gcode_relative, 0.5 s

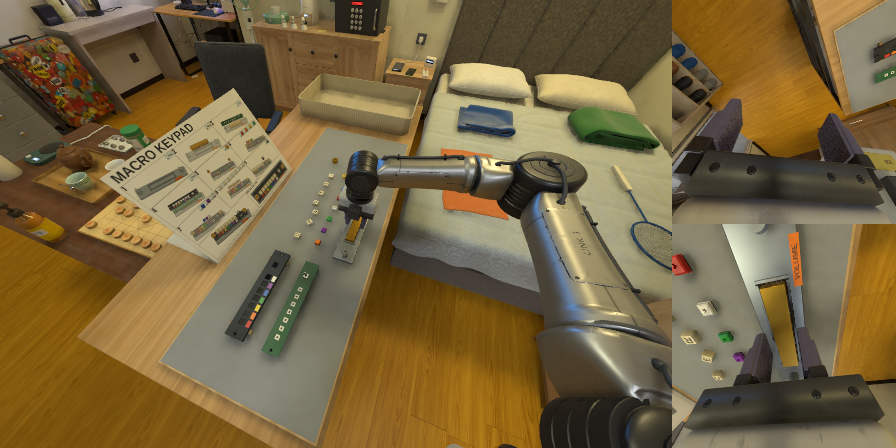R 528 -278 57, 0 1 -100, -77 -64 0, 34. L 351 408 337, 0 0 -100, 0 -100 0, 94. Base. Head -30 54. Camera 223 -36 570, 51 -29 -81, -50 -87 0

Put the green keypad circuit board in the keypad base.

T1 G91 G1 X-35.4 Y38.4 Z48.3 A-0.4 B0.1 C0.0 S48.6
